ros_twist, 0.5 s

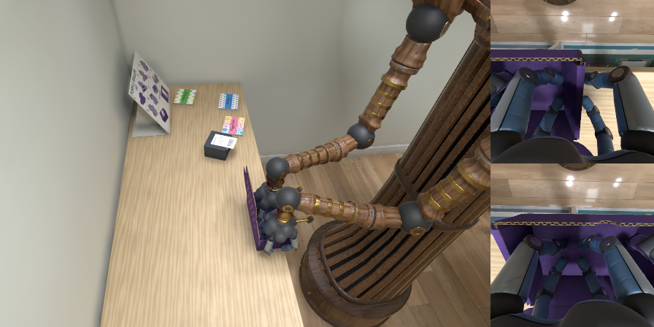R 584 -32 21, 1 0 -100, 70 72 1, 34, tips 0 -26 179, 27 0 179, 0 27 179, -27 0 179. L 584 106 24, 2 0 -100, -71 70 -1, 51, tips 0 37 177, 35 0 176, 1 -33 175, -36 2 176. Base. Camera 846 663 1107, -14 -67 -73, -99 16 5

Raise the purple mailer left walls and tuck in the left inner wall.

right_twist: {linear: {x: 0.000, y: 0.000, z: 0.000}, angular: {x: 0.00, y: 0.00, z: 0.00}}
right_gripper: {position: 0.039}
right_thumb: {thumb_x: 0.000, thumb_y: 0.000, thumb_z: 0.000}
right_index: {index_x: 0.000, index_y: 0.000, index_z: 0.000}
right_middle: {middle_x: 0.000, middle_y: 0.000, middle_z: 0.000}
right_ring: {ring_x: 0.000, ring_y: 0.000, ring_z: 0.000}
left_twist: {linear: {x: 0.001, y: 0.000, z: -0.001}, angular: {x: 0.00, y: 0.00, z: 0.00}}
left_gripper: {position: 0.058}
left_thumb: {thumb_x: 0.000, thumb_y: -0.005, thumb_z: 0.004}
left_index: {index_x: 0.012, index_y: -0.002, index_z: 0.006}
left_middle: {middle_x: 0.000, middle_y: -0.019, middle_z: 0.008}
left_ring: {ring_x: 0.004, ring_y: -0.003, ring_z: 0.004}
cmd_vel: {linear: {x: 0.000, y: 0.000}, angular: {z: 0.000}}
